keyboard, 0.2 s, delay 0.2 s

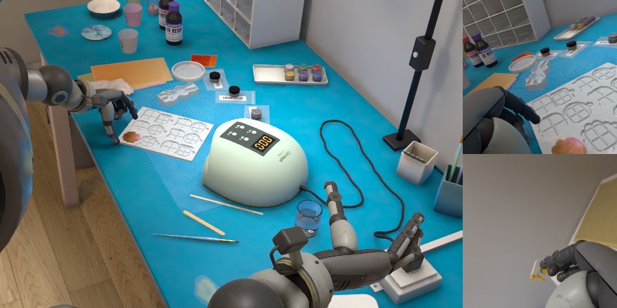R 181 485 501, 26 -12 96, 94 24 -23, 81, tips 13 -10 103, 18 89 104, 3 90 105, -11 90 102, -24 88 86. L -169 808 1037, 38 92 -4, -35 11 -93, 45, tips 12 0 104, 13 -79 106, 5 -36 63, -8 -34 55, -18 -33 50. Camera 824, 4 64 77, 100 -6 0

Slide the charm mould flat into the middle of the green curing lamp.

L> f3 w15 k3 j1 thumb 1 1 0
